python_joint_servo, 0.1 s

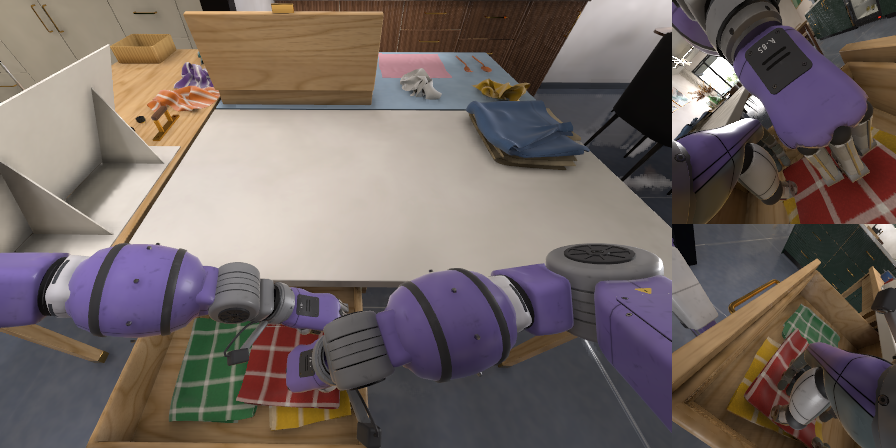R joints 87 27 -104 126 38 -67 14, 267 19 714, 11 -28 -95, -1 96 -29, 22, tips 15 28 124, 21 66 125, 4 66 125, -12 66 122. L joints 94 46 -109 116 58 -22 -13, 353 19 714, 10 -12 -99, 0 99 -12, 22, tips 15 -28 125, 21 -66 125, 4 -66 125, -12 -66 122. Torso joints 377. Base. Head 0 50. Camera 180 0 1252, 64 0 -77, 0 -100 0
right.servo_j([1.512, 0.464, -1.824, 2.198, 0.656, -1.178, 0.247])
right.gripper.move(0.022)
right.move_thumb(0.015, 0.028, 0.124)
right.move_index(0.021, 0.066, 0.125)
right.move_middle(0.004, 0.066, 0.125)
right.move_ring(-0.012, 0.066, 0.122)
left.servo_j([1.643, 0.797, -1.907, 2.022, 1.007, -0.387, -0.226])
left.gripper.move(0.022)
left.move_thumb(0.015, -0.028, 0.125)
left.move_index(0.021, -0.066, 0.125)
left.move_middle(0.004, -0.066, 0.125)
left.move_ring(-0.012, -0.066, 0.122)
torso.move(0.377)
base.move(0.000, 0.000, 0.000)
head.move(-0.001, 0.872)

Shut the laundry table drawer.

right.servo_j([1.546, 0.479, -1.796, 2.258, 0.701, -1.221, 0.258])
right.gripper.move(0.023)
left.servo_j([1.673, 0.813, -1.883, 2.077, 1.017, -0.431, -0.199])
left.move_index(0.021, -0.066, 0.126)
head.move(0.000, 0.869)
